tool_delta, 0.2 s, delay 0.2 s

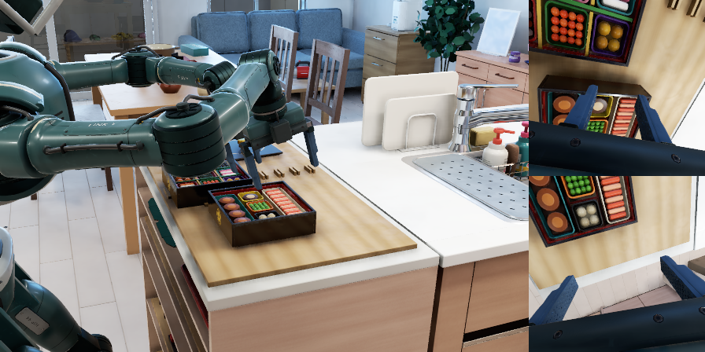R 42 404 1056, 25 96 10, 90 -26 34, 110. L -42 471 1284, 25 97 9, 91 -26 33, 50. Base. Camera 590, 0 37 93, 100 0 0

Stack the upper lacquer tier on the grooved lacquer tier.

R506493521500500500460 L501495517 B500500500
